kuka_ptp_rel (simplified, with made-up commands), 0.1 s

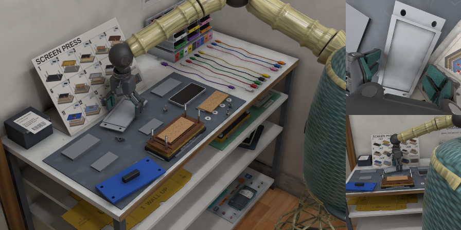R joints 112 12 57 77 -61 -69 -38, 854 45 28, 0 0 -100, 100 3 0, 105. Torso joints 491. Base. Camera 80 1346 1107, 33 -74 -59, -91 -40 0

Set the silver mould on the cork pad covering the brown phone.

PTP_REL {A1 -0.08, A2 0.02, A3 0.03, A4 0.04, A5 -0.11, A6 0.04, A7 0.07}
